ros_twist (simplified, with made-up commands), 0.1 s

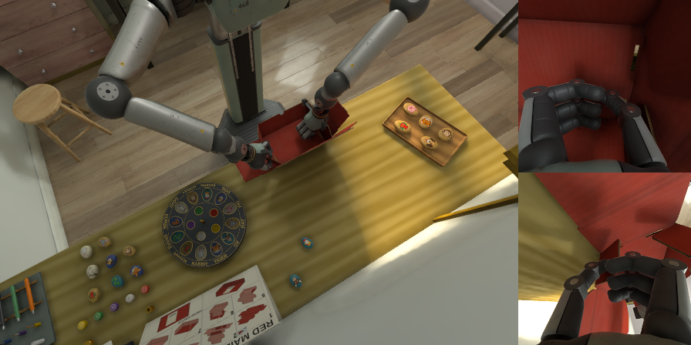R 481 -172 61, 8 48 -87, -93 36 12, 0, tips 0 -1 145, 23 11 108, 0 12 108, -23 11 108. L 441 55 13, 0 -8 -100, 3 100 -8, 0, tips 0 -9 139, 23 -11 109, 0 -11 108, -23 -11 108. Base. Camera 804 -358 976, -31 13 -94, 49 87 -4

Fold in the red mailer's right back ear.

right_twist: {linear: {x: -0.014, y: 0.162, z: 0.023}, angular: {x: -0.21, y: 0.38, z: -1.06}}
right_gripper: {position: 0.000}
right_thumb: {thumb_x: 0.000, thumb_y: 0.000, thumb_z: 0.000}
right_index: {index_x: 0.000, index_y: 0.000, index_z: 0.000}
right_middle: {middle_x: 0.000, middle_y: 0.000, middle_z: 0.000}
right_ring: {ring_x: 0.000, ring_y: 0.000, ring_z: 0.000}
left_twist: {linear: {x: 0.000, y: 0.000, z: 0.000}, angular: {x: 0.00, y: 0.00, z: 0.00}}
left_gripper: {position: 0.021}
left_thumb: {thumb_x: 0.000, thumb_y: 0.000, thumb_z: 0.000}
left_index: {index_x: 0.000, index_y: 0.000, index_z: 0.000}
left_middle: {middle_x: 0.000, middle_y: 0.000, middle_z: 0.000}
left_ring: {ring_x: 0.000, ring_y: 0.000, ring_z: 0.000}
cmd_vel: {linear: {x: 0.000, y: 0.000}, angular: {z: 0.00}}
